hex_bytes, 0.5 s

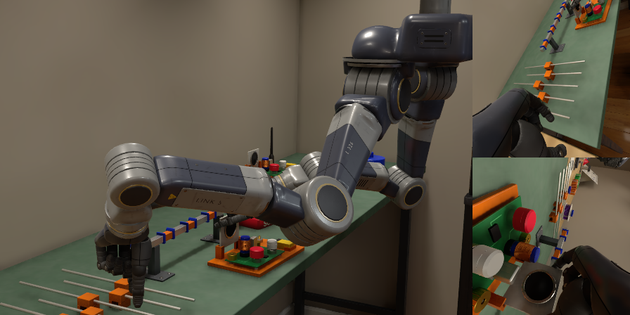R -13 438 1497, -72 51 47, -54 1 -84, 50, tips 15 2 124, 16 90 126, 6 45 63, -10 43 56, -22 42 50. L -154 398 964, 0 100 0, 28 0 -96, 23, tips 16 -20 125, 16 -74 126, 6 -43 74, -10 -41 66, -21 -39 59. Base. Camera 533, 0 19 98, 100 -1 0

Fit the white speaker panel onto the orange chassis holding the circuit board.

889803851800800800A378168027FF800800800800800800800800800800800800800800800800800800C2E800800800800800800800800800800800800800800800800800800
